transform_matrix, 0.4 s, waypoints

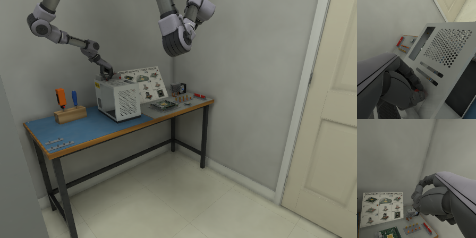R 418 -141 1331, 13 60 -79, 75 46 47, 0, tips 33 78 95, 26 110 121, 5 40 64, -11 38 58, -27 36 55. L 298 410 1022, 6 17 -98, -81 59 5, 2, tips 17 -38 124, 21 -53 125, 5 -57 125, -12 -43 56, -28 -40 51. Base. Camera -707 -829 1353, 78 50 -38, 54 -84 1
right matrix: -0.645 0.754 0.128 0.418 0.657 0.460 0.598 -0.141 0.391 0.470 -0.791 1.331; gripper: 0.000; thumb: 0.033 0.078 0.095; index: 0.026 0.110 0.121; middle: 0.005 0.040 0.064; ring: -0.011 0.038 0.058; little: -0.027 0.036 0.055
left matrix: -0.587 -0.808 0.057 0.298 -0.792 0.587 0.166 0.410 -0.168 0.052 -0.984 1.022; gripper: 0.002; thumb: 0.017 -0.038 0.124; index: 0.021 -0.053 0.125; middle: 0.005 -0.057 0.125; ring: -0.012 -0.043 0.056; little: -0.028 -0.040 0.051
base: 0.000 0.000 0.000

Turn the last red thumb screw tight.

right matrix: -0.645 0.754 0.128 0.418 0.657 0.460 0.597 -0.141 0.391 0.469 -0.792 1.331; little: -0.027 0.035 0.055
left matrix: -0.598 -0.800 0.055 0.299 -0.785 0.598 0.163 0.410 -0.164 0.054 -0.985 1.022; gripper: 0.004; thumb: 0.017 -0.037 0.124; index: 0.021 -0.054 0.125; middle: 0.005 -0.058 0.125; little: -0.028 -0.041 0.051
